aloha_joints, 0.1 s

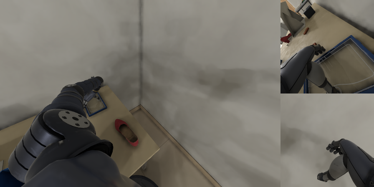R joints 128 83 -120 123 43 -30 58, 569 -300 454, 62 16 -76, 74 19 65, 79, tips 15 0 124, 21 94 125, 4 94 126, -13 94 122, -28 95 107. L joints 33 63 -52 35 59 -90 137, 279 733 16, -4 1 -100, 97 -25 -4, 96, tips 15 23 117, 21 -116 118, 4 -117 119, -13 -118 115, -28 -114 95. Torso joints 741. Base. Head 40 45. Camera 114 53 695, 54 45 -71, 64 -77 0
[0.578, 1.092, -0.899, 0.606, 1.035, -1.573, 2.385, 1.00, 0.015, 0.023, 0.117, 0.021, -0.116, 0.118, 0.004, -0.117, 0.119, -0.013, -0.118, 0.115, -0.028, -0.114, 0.095, 2.242, 1.442, -2.099, 2.155, 0.744, -0.525, 1.005, 0.82, 0.015, 0.000, 0.124, 0.021, 0.094, 0.125, 0.004, 0.094, 0.126, -0.013, 0.094, 0.122, -0.028, 0.095, 0.107, 0.741, 0.000, 0.000, 0.000, 0.699, 0.786]

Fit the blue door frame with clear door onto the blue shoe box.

[0.576, 1.079, -0.900, 0.584, 1.031, -1.559, 2.379, 1.00, 0.015, 0.024, 0.117, 0.021, -0.116, 0.118, 0.004, -0.117, 0.120, -0.013, -0.118, 0.115, -0.029, -0.114, 0.095, 2.241, 1.440, -2.099, 2.153, 0.742, -0.525, 1.008, 0.82, 0.015, 0.000, 0.124, 0.021, 0.094, 0.125, 0.004, 0.094, 0.126, -0.013, 0.094, 0.122, -0.028, 0.095, 0.108, 0.741, 0.000, 0.000, 0.000, 0.697, 0.787]
